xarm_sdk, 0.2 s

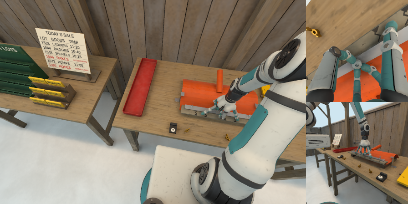R 486 -123 71, 0 0 -100, 100 1 0, 19, tips 0 -18 132, 100 -32 140, 10 14 132, -10 14 132, -103 -33 138. Base. Camera 10 200 833, 52 10 -85, 20 -98 0
arm.set_servo_cartesian([486.2, -122.9, 70.7, 179.9, 0.2, 90.3])
arm.set_gripper_position(102)
arm.move_thumb(0.0, -17.6, 132.0)
arm.move_index(100.0, -32.3, 139.9)
arm.move_middle(10.1, 14.1, 131.8)
arm.move_ring(-10.0, 14.2, 131.6)
arm.move_little(-102.9, -33.3, 137.9)
base.move(0.0, 0.0, 0.0)

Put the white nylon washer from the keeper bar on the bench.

arm.set_servo_cartesian([486.2, -122.8, 81.9, 179.9, 0.2, 90.3])
arm.set_gripper_position(23)
arm.move_thumb(0.0, -12.0, 128.7)
arm.move_index(100.6, -32.9, 139.7)
arm.move_middle(7.7, 9.8, 128.8)
arm.move_ring(-7.9, 10.6, 128.9)
arm.move_little(-101.1, -32.9, 139.1)
base.move(0.1, -0.1, 0.0)
